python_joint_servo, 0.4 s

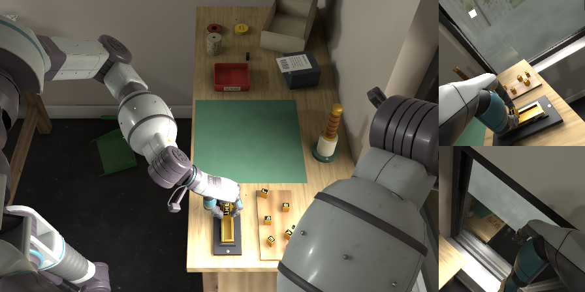R joints 97 48 -60 94 -114 92 -141, 756 -277 590, 0 0 -100, 100 0 0, 119, tips 21 -14 152, 30 130 154, 6 130 155. L joints 41 45 -73 127 2 -77 74, 494 64 66, 13 -3 -99, -99 9 -14, 4, tips 22 -41 152, 24 -75 154, 9 -56 79. Torso joints 567. Base. Camera 344 -610 1244, 12 61 -78, 98 -18 1
right.servo_j([1.692, 0.843, -1.054, 1.633, -1.984, 1.597, -2.470])
right.gripper.move(0.119)
right.move_thumb(0.021, -0.014, 0.152)
right.move_index(0.030, 0.130, 0.154)
right.move_middle(0.006, 0.130, 0.155)
left.servo_j([0.709, 0.779, -1.274, 2.213, 0.032, -1.339, 1.300])
left.gripper.move(0.004)
left.move_thumb(0.022, -0.041, 0.152)
left.move_index(0.024, -0.075, 0.154)
left.move_middle(0.009, -0.056, 0.079)
torso.move(0.567)
base.move(0.000, 0.000, 0.000)

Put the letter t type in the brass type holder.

right.servo_j([1.691, 0.843, -1.054, 1.633, -1.984, 1.596, -2.470])
left.servo_j([0.709, 0.786, -1.280, 2.199, 0.039, -1.316, 1.295])
left.gripper.move(0.000)
left.move_thumb(0.025, -0.061, 0.146)
left.move_index(0.027, -0.056, 0.147)
